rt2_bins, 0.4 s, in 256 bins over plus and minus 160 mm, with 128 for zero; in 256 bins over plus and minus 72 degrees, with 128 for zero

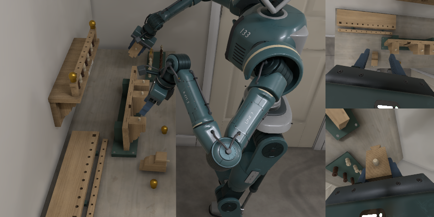R 544 -373 167, 49 -23 -84, 83 -19 53, 44. L 449 229 313, 48 -8 -87, -17 -99 0, 56. Base. Camera 376 1169 1094, 1 -77 -64, -100 -3 2

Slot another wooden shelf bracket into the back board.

0 116 152 142 147 120 107 175 128 128 128 128 128 128 124 128 128 128
